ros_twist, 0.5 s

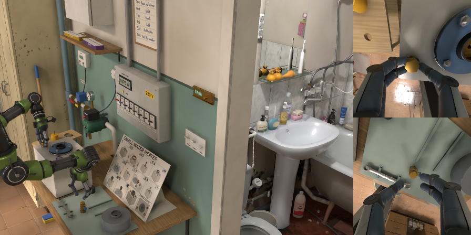R 457 -208 109, 0 0 -100, 37 -93 0, 32, tips 0 -25 146, 12 24 146, -12 24 147. L 516 202 223, 0 1 -100, -13 -99 -1, 21, tips 0 21 145, 12 -18 146, -12 -17 145. Base. Camera -408 -1610 1207, 68 62 -40, 67 -74 1

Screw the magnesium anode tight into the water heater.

right_twist: {linear: {x: 0.000, y: 0.001, z: 0.000}, angular: {x: 0.00, y: 0.00, z: 0.00}}
right_gripper: {position: 0.032}
right_thumb: {thumb_x: 0.000, thumb_y: 0.000, thumb_z: 0.000}
right_index: {index_x: 0.000, index_y: 0.000, index_z: 0.000}
right_middle: {middle_x: 0.000, middle_y: 0.000, middle_z: 0.000}
left_twist: {linear: {x: 0.000, y: 0.001, z: 0.001}, angular: {x: 0.00, y: 0.01, z: 0.62}}
left_gripper: {position: 0.027}
left_thumb: {thumb_x: 0.000, thumb_y: 0.004, thumb_z: 0.001}
left_index: {index_x: 0.000, index_y: -0.007, index_z: 0.002}
left_middle: {middle_x: 0.000, middle_y: -0.009, middle_z: 0.002}
cmd_vel: {linear: {x: 0.000, y: 0.000}, angular: {z: 0.002}}
